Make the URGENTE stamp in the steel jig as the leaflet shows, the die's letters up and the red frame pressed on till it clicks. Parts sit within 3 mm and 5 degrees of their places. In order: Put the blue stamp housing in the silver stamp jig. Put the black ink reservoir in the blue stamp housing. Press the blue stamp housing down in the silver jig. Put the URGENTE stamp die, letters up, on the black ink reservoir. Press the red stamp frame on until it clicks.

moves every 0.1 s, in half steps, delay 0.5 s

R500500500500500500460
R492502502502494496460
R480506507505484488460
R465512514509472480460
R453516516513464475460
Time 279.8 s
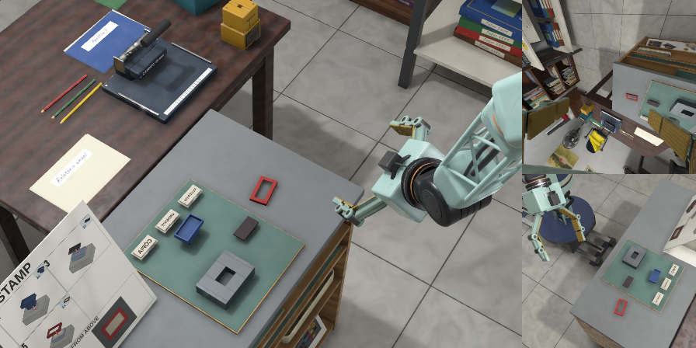C553 R556810485472568568440543432176e588644381

R445520516517458471460
R441522517519454469460
R439522517519452469462
R439524513521452469500
R436524511523452469500
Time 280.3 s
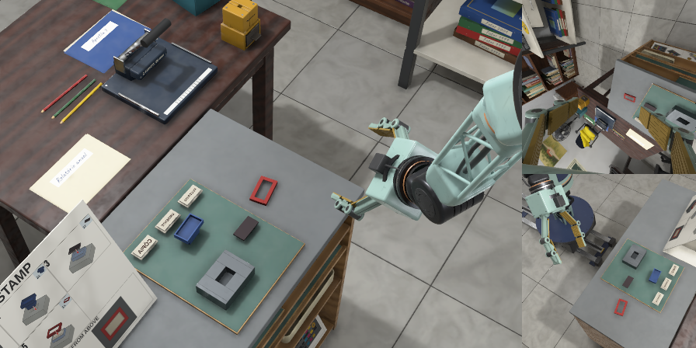C553 R549813487469568567460554426130e585647385

R436526511523452471500
R436526509523452471500
R436524507523452471500
R436524505523452473500
R436528505525452473500
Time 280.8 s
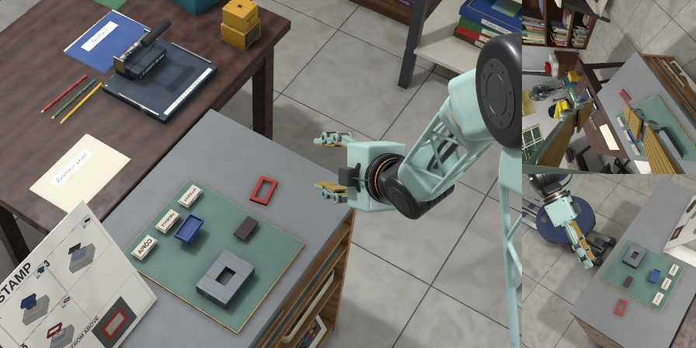C553 R533819491461567563512572432078e577654392

R436528501527452473500
R434528499527452473500
R436528499527452475500
R438530497527452475500
R438530495529454475500
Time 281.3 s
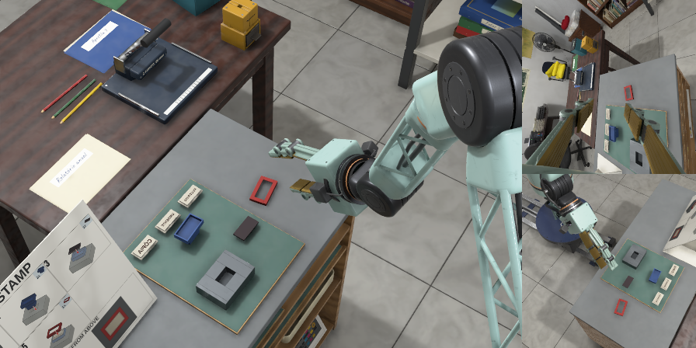C553 R514827493451566558561573469078e570662400

R436528493529454477500
R436530491529452477500
R437532489531452477500
R435532487531452479500
R437532487531454481500
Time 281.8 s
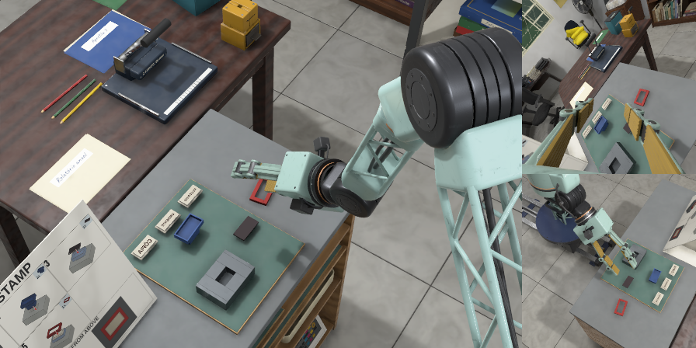C553 R498834493445565552581558514078e561670405

R439532485531454481500
R443530483531456483500
R453526486527462485500
R461522486522470489500
R471516489516478493500
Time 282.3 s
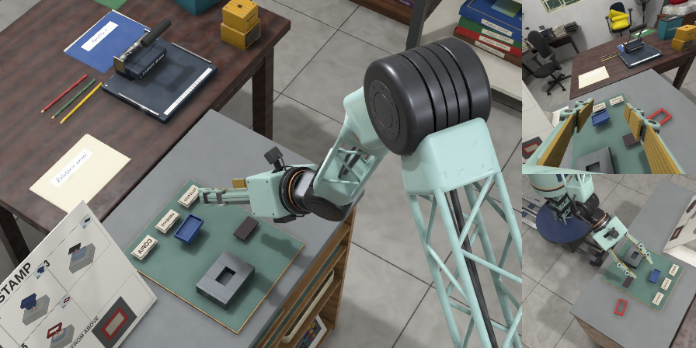C553 R480842490438565544573529562078e552679410

R482512495510486496500
R492504496504492498500
R496500498
R500500500500500500500
hold
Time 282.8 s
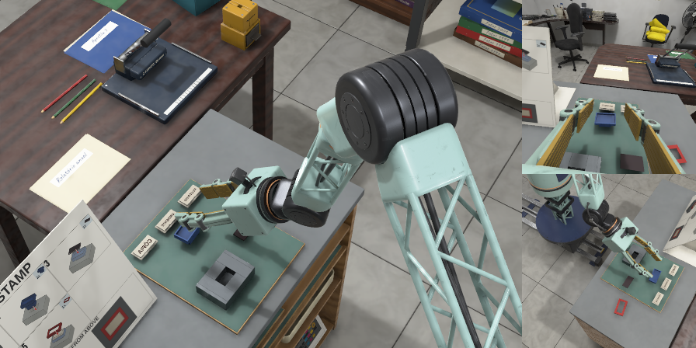C553 R468849486433564538551502586078e545686413

hold
hold
hold
R498516502502500502500
R494534504504500506500
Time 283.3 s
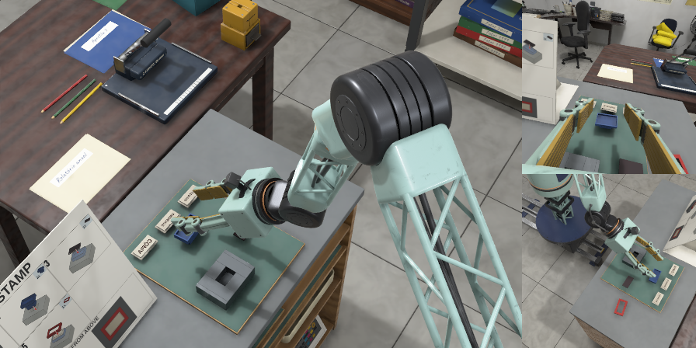C553 R467850485433564537548500588078e544687413

R492554506504502510500
R492562506507504514500
R494562504507502512500
R496556504504502508500
R496536502
R496524502
R498512500
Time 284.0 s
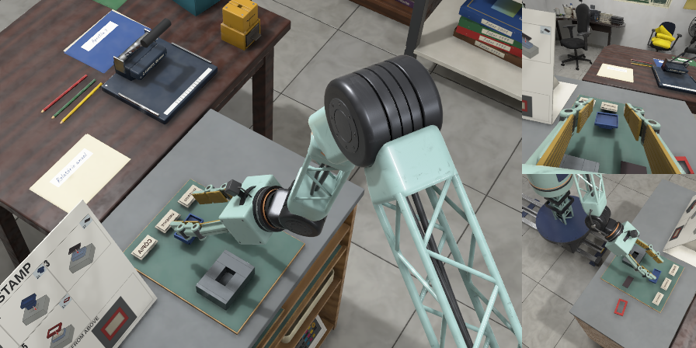C553 R466858486430560539549500587078e541698420

hold
hold
R500498500500500500472
hold
hold
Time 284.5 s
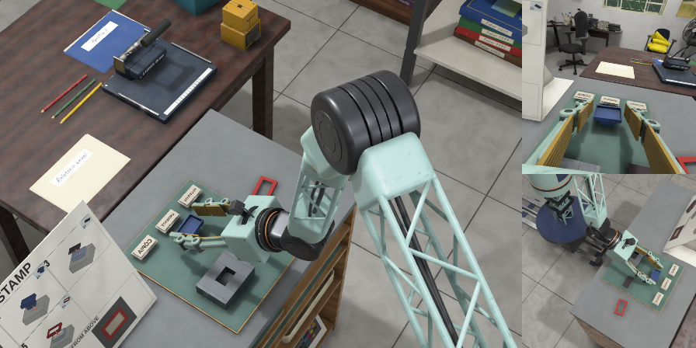C553 R464869487428555541550500587078e539708425

hold
hold
hold
hold
hold
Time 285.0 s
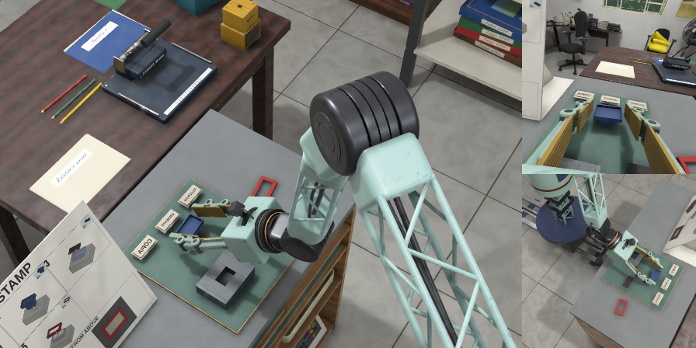C553 R464869487428555541550500587074e539708425

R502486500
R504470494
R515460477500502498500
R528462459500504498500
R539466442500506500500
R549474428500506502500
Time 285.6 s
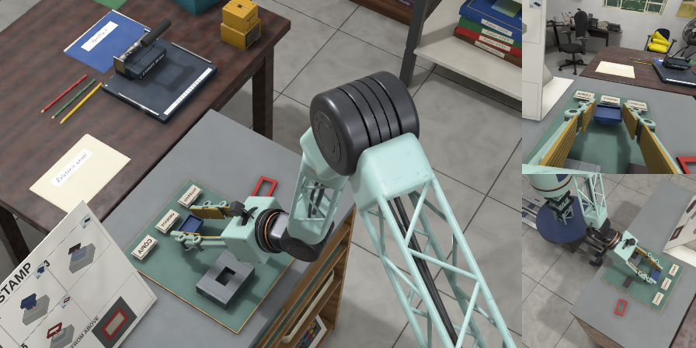C553 R464869487428555541550500587066e539707424

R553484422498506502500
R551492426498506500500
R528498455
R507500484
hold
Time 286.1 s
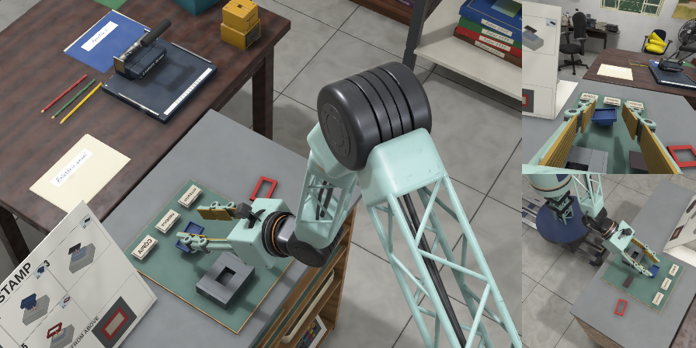C553 R471859477430555545553500585061e541695418

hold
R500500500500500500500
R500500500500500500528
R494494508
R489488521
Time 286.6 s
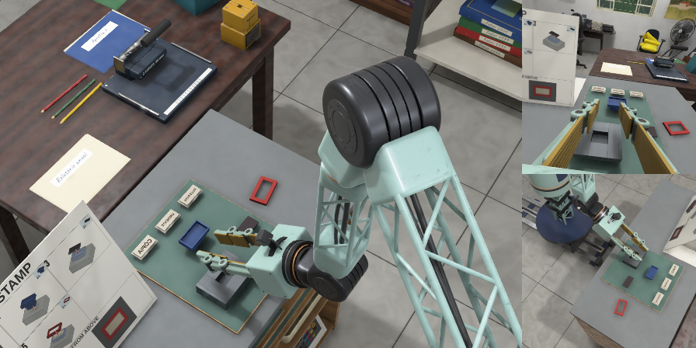C553 R480857465431556547556500583050e542692416

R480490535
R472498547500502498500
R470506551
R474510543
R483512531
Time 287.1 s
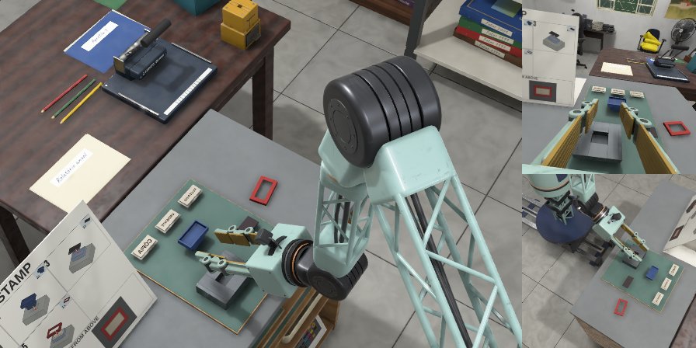C553 R479856466431555547556500583069e542691416

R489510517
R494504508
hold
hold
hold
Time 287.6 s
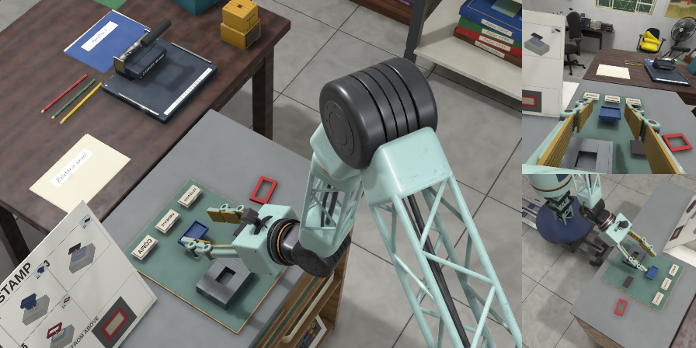C553 R472857478432556547557500582078e541694417

hold
R492516506
R485530513
R481544517500498500500
R485544515
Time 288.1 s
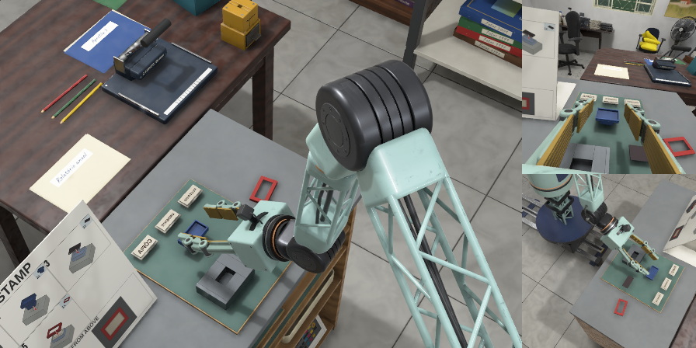C553 R471858479432556547557500582078e540695417

R490538510
R492526504
R498512500
hold
hold
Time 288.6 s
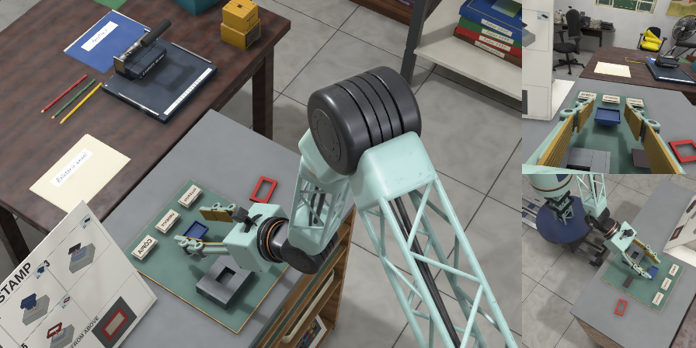C553 R468866482432556546556500583078e537703421

hold
R500500500500500500472
hold
hold
hold
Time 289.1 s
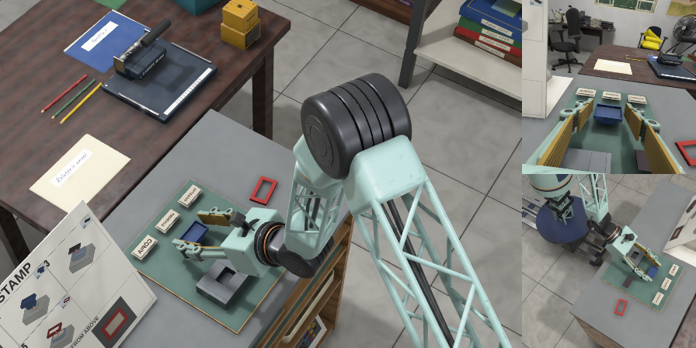C553 R467869483432556547556500583078e536706422

hold
hold
hold
hold
R500486500
R504472496
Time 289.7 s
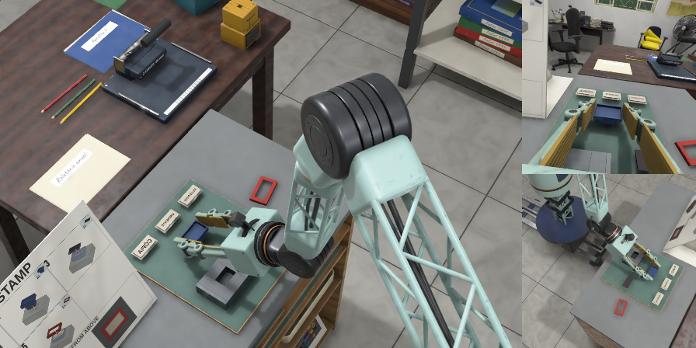C553 R467869483431556547556500583066e536706422

R513462483
R523460469
R536464448
R545472436
R549482432
R545490434
R538498444
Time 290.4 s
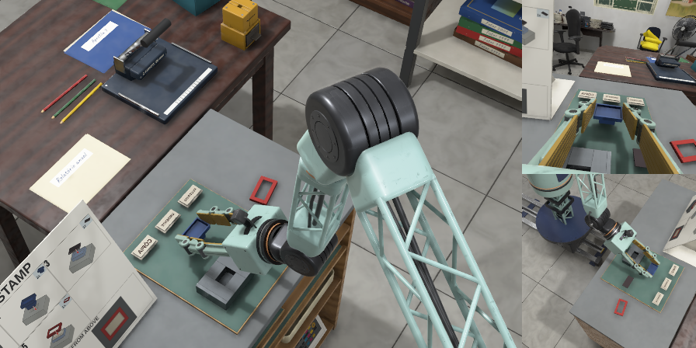C553 R470861478432556547557499582066e538699419

R530502457
R521506469
R515506477
R507506488
R504504494
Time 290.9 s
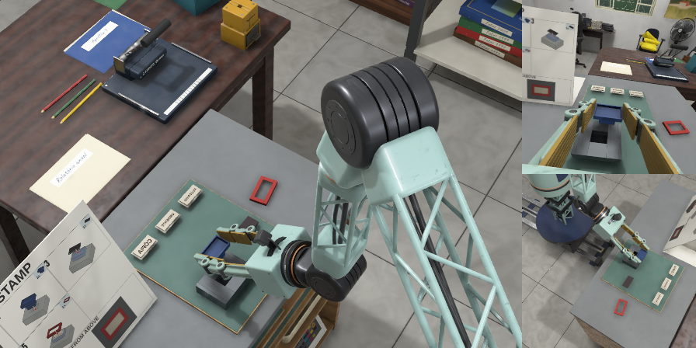C553 R482857462432556548557499582066e542692416

hold
hold
hold
hold
hold
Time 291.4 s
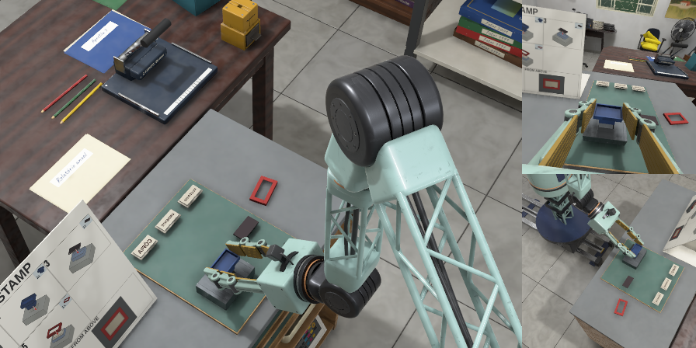C553 R485859457432556547556500583066e543693418

R502508502
R502516502500500502500
R500520500
R500520500
R500520500
R500518500
R498518500
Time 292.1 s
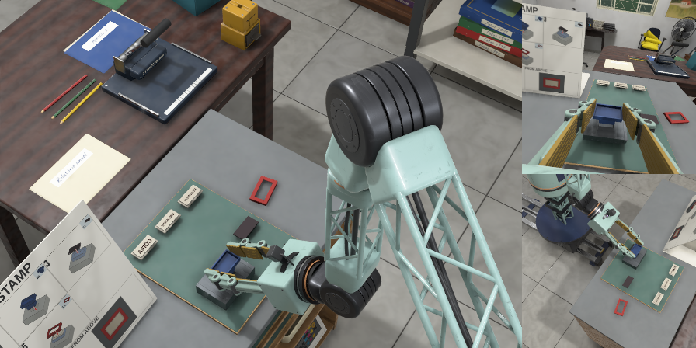C553 R486860457431556547556500583066e543695419

R500516500
R500514500
R500510500
hold
hold
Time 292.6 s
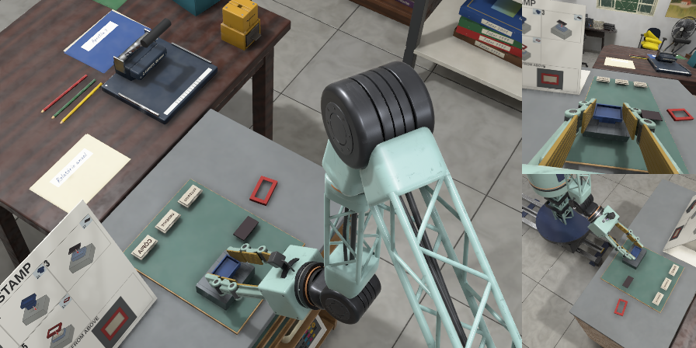C553 R486865457431555547556500583066e542700422

R500500500500500500512
hold
hold
R500500500
hold
hold
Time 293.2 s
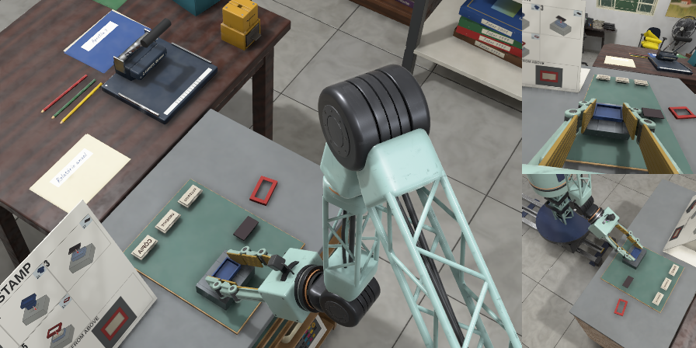C553 R486867457431555547556500583066e541703423

R500486500500500500496
R502472502
R507468512
R513478527
R520484545
R529488557498498498500
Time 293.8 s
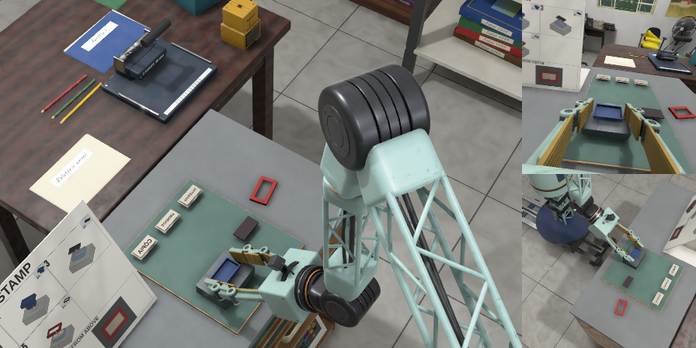C553 R485866457431555547556500583077e542702422

R535494571
R538496578
R535500577500502498500
R533502567
R526504551
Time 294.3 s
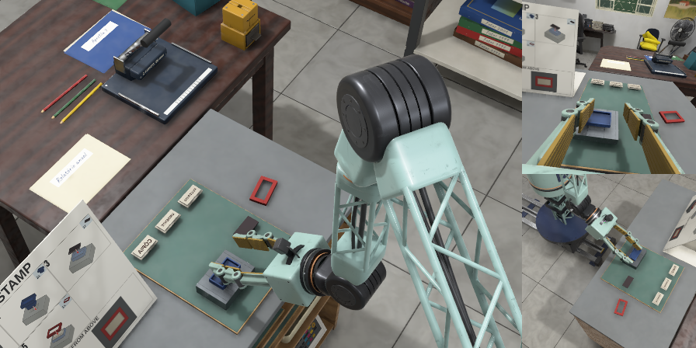C553 R490861466431556546556500583074e550695422

R520506537
R511506524
R507506514
hold
hold
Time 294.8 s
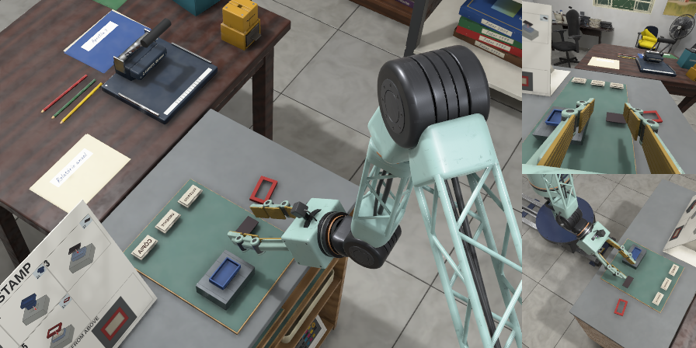C553 R499861485431557545556501583074e562696427

hold
R500500500500500500500
hold
hold
hold
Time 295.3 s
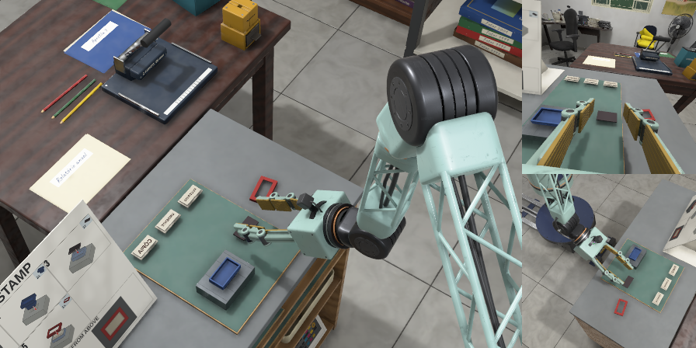C553 R500862488432557546556500583074e564698428

R492516504
R484532511
R483544513
R486542509
R492536506
R496526504
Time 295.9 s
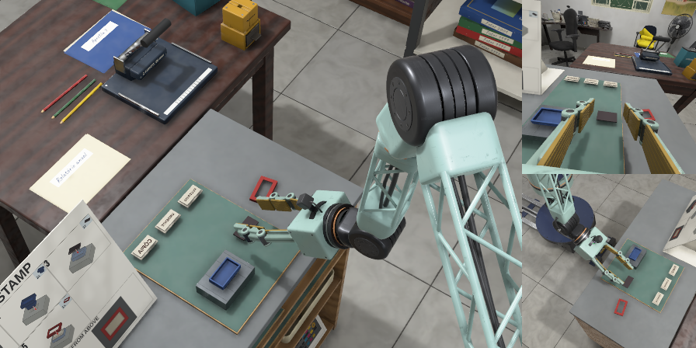C553 R500862488432557546556500583074e563699429

hold
hold
R500500500
hold
hold
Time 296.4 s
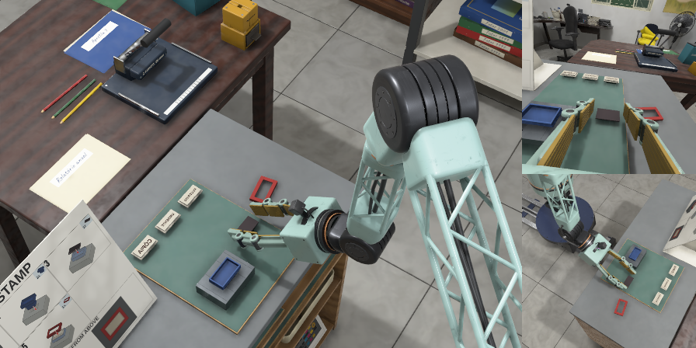C553 R497872491432557546556500583074e560708433

hold
R500500500500500500481
hold
hold
hold
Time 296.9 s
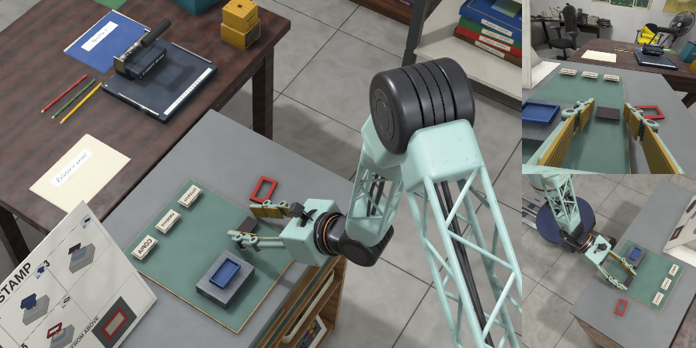C553 R496873491432557546556500583074e560709434

hold
hold
hold
hold
R500484498
R498468494
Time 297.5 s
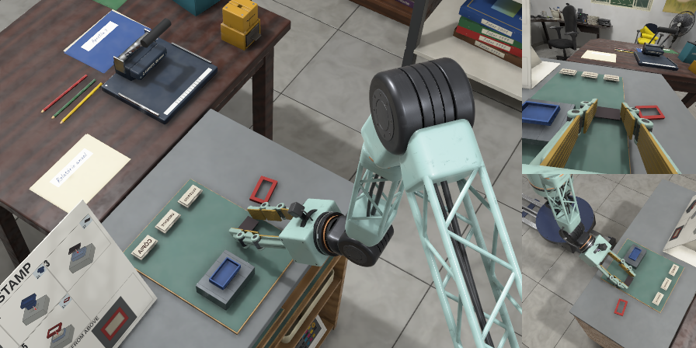C553 R496873491432557546556500583059e560709433

R493456478
R486456459
R479458435
R472466417
R470478411
R470488415
R475496427
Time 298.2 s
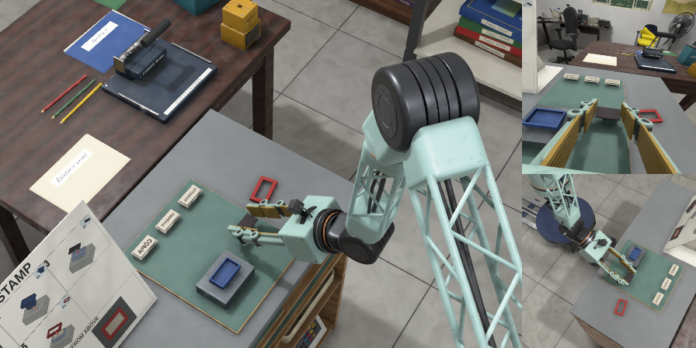C553 R495865486432557546556500583059e559701429

R481500441
R486504459
R491504472
R493506484
R498506492
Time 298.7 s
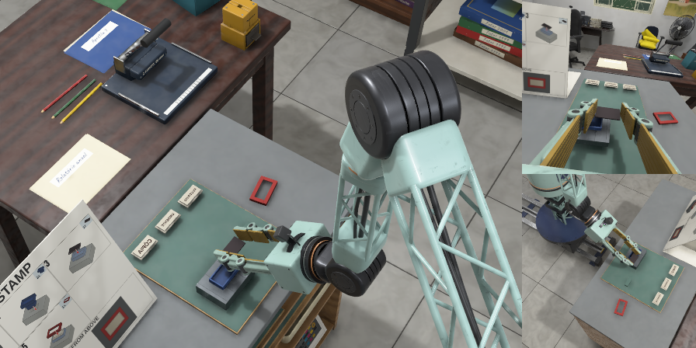C553 R488859464433557547557499582059e547693420

hold
R500500500
hold
hold
hold
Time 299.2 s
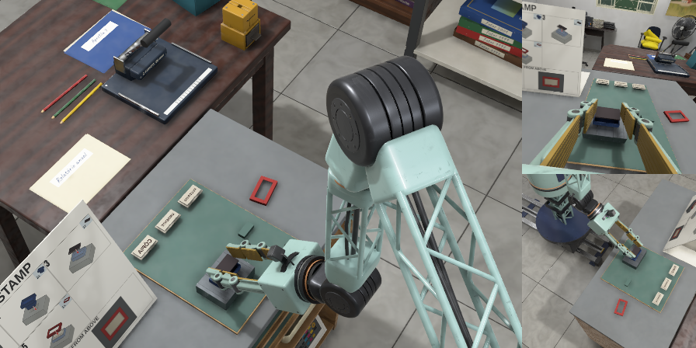C553 R486860457432557546556500583059e543694418

R500508500502500506500
R500516500506500510500
R502516500506500510500
R502512498
R500508498
hold
R500504500498500498500
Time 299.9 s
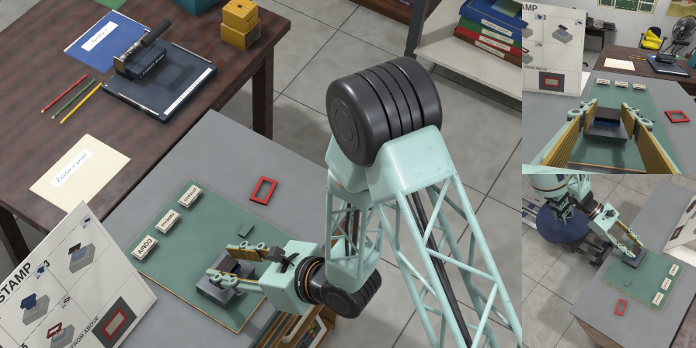C553 R486861457431555547556501583059e543698421

R502502500498500494500
R500500500496500492500
R498500500496502492500
R500500500498502496500
R500500500
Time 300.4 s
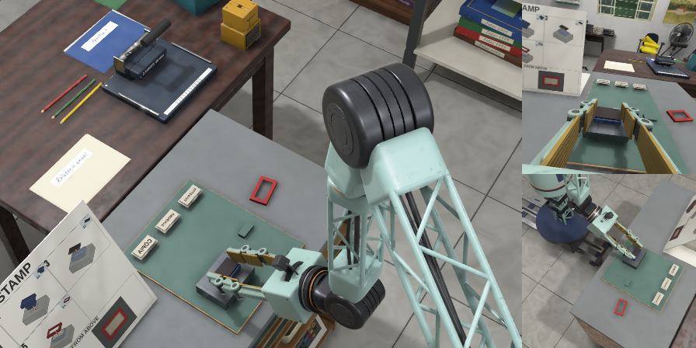C553 R486864457429552548556501583059e543702423

hold
hold
R500500500498500500510
R500500500498500500507
hold
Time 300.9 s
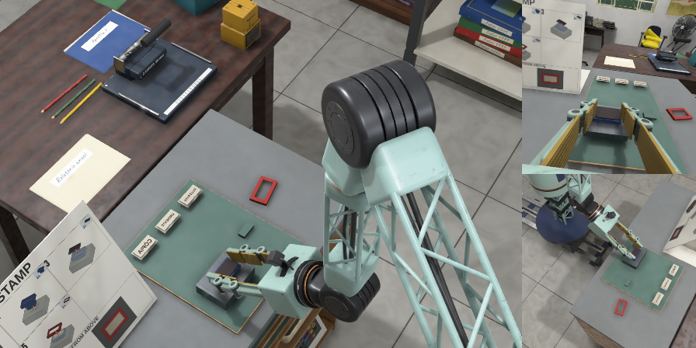C553 R486864457432557547557500582059e542698420

hold
hold
hold
hold
hold
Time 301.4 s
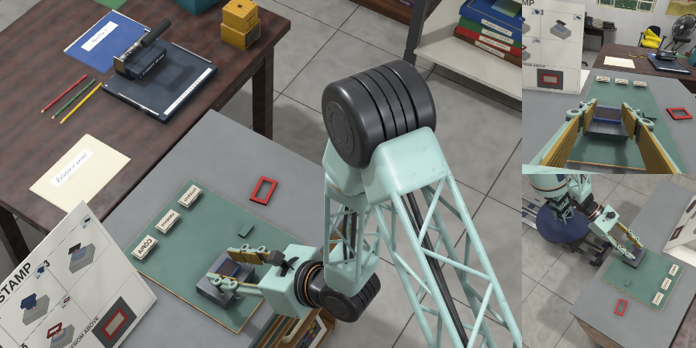C553 R486864457432557546557501582069e542698420

R498486500
R496472502
R491470512
R479480525
R466490542
R456492552502498500500
R447498564
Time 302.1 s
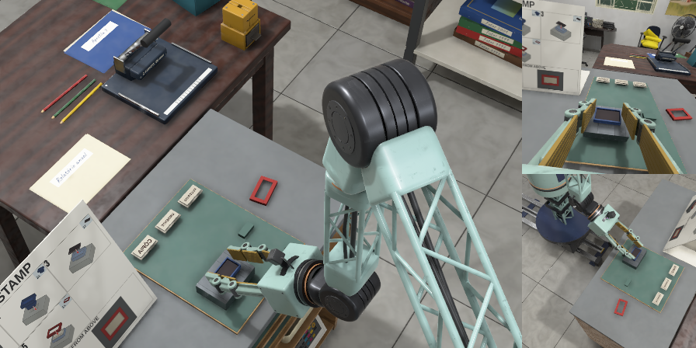C553 R485861457432556546557501582066e543695419

R439500571502500502500
R435504575
R437504573502502502500
R443506567
R452508556
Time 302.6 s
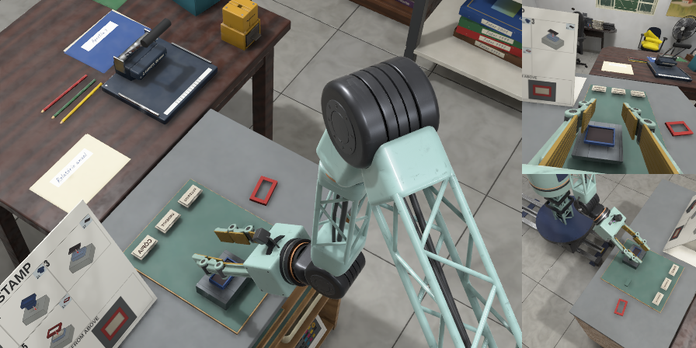C553 R476858469431556546556500583066e541693416

R462506546
R469506533
R481508521
R490506510
R496502504502500502500
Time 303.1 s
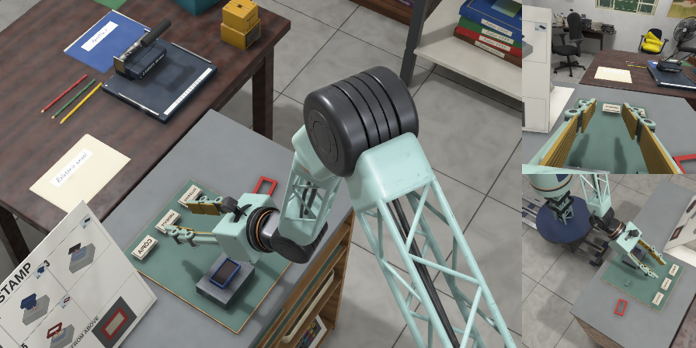C553 R460860487431556546556501583066e535700418

hold
hold
hold
hold
R494516504
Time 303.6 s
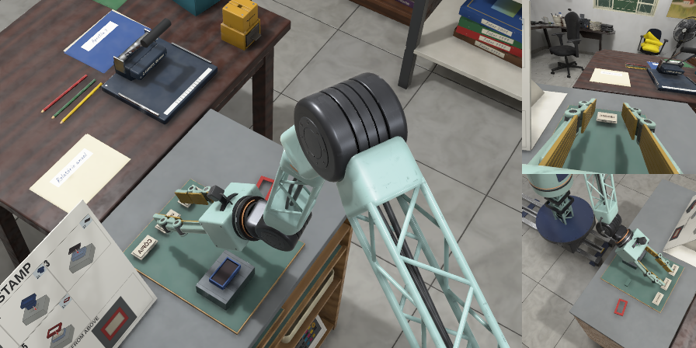C553 R455861493430555546556501583066e533703419

R486532509
R482544511
R486544511
R492536508
R496524504
R498508500
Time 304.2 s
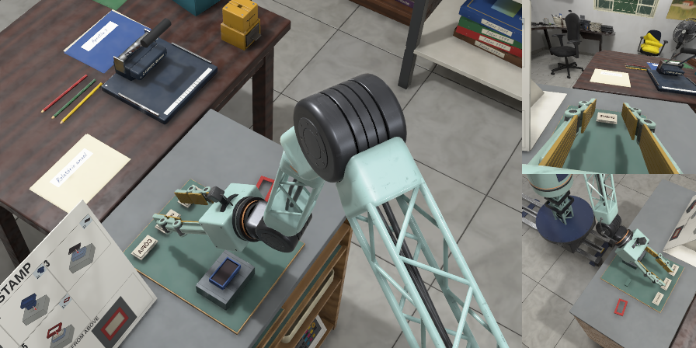C553 R454864494430555546556501583066e532707420

R500504500
hold
hold
R500500500500502500483
hold
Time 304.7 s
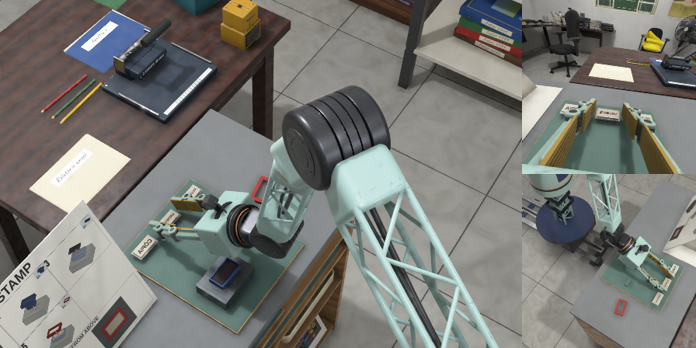C553 R452872495430554546556500583066e529714423

hold
hold
hold
hold
R500500500500500500495
